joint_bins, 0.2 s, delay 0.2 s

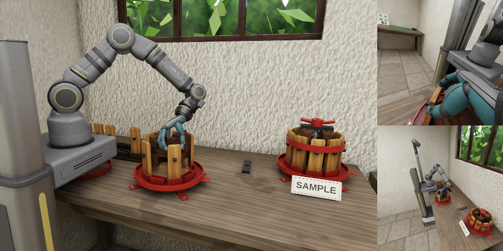R joints 43 39 -17 96 -18 83 -169, 148 -345 162, -40 -31 -86, -60 80 -1, 39, tips 13 13 104, 20 65 105, 5 65 105. Torso joints 582. Base. Camera -563 -678 444, 90 35 -26, 37 -93 0

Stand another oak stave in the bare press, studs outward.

128 128 128 127 128 129 128 139 127 119 129 128 134 128 128 134 129 128 128 128 128
